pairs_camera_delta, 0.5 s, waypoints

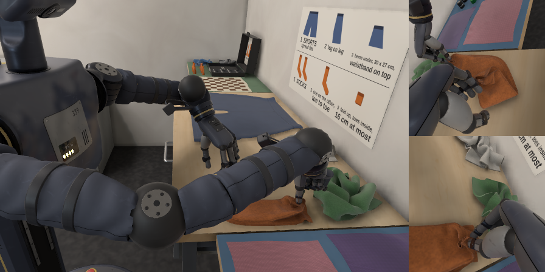R 243 154 683, -4 90 44, 57 -34 74, 0, tips 14 39 125, 16 53 126, 6 45 63, -10 43 56, -22 42 51. L 29 86 737, -4 89 45, -75 -32 58, 32, tips 15 -24 124, 21 -71 125, 4 -71 125, -12 -71 122, -28 -73 110. Base. Camera 624, 4 -89 -45

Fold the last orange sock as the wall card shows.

R: position x=+0 y=+0 z=+0 thumb thumb_x=+4 thumb_y=+33 thumb_z=-16 index index_x=+7 index_y=-33 index_z=-17 middle middle_x=+0 middle_y=+0 middle_z=+1 ring ring_x=+0 ring_y=+0 ring_z=+0 little little_x=+0 little_y=+0 little_z=+0 | L: position x=+7 y=+34 z=-19 rotation rx=+0.0 ry=+4.6 rz=+2.4 grip=+1 thumb thumb_x=+0 thumb_y=+1 thumb_z=+0 index index_x=+0 index_y=+2 index_z=+0 middle middle_x=+0 middle_y=+1 middle_z=+0 ring ring_x=+0 ring_y=+0 ring_z=+0 little little_x=+0 little_y=+0 little_z=+0
